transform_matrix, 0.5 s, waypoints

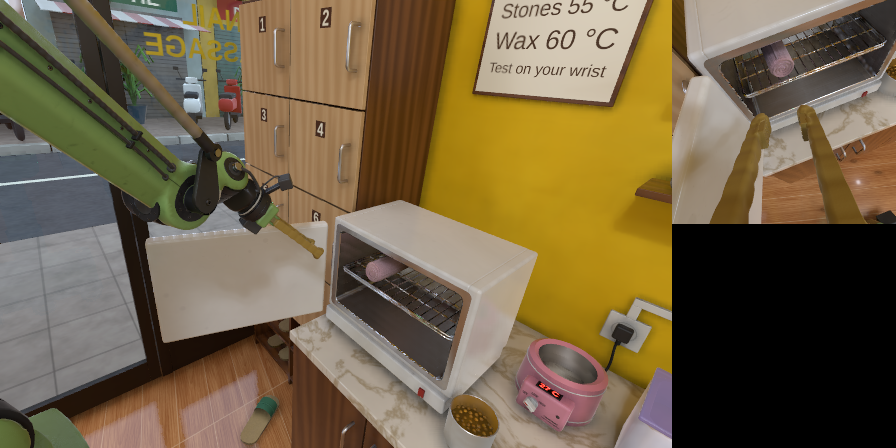R 609 145 1132, 72 -14 -68, -20 -98 0, 30. Camera 199 -383 1486, 61 68 -40, 76 -65 7
matrix: 0.665 -0.198 0.720 0.609 -0.136 -0.980 -0.145 0.145 0.735 -0.002 -0.678 1.132; gripper: 0.030

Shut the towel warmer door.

matrix: 0.767 -0.433 0.474 0.545 -0.373 -0.901 -0.220 0.232 0.522 -0.009 -0.853 1.188; gripper: 0.000
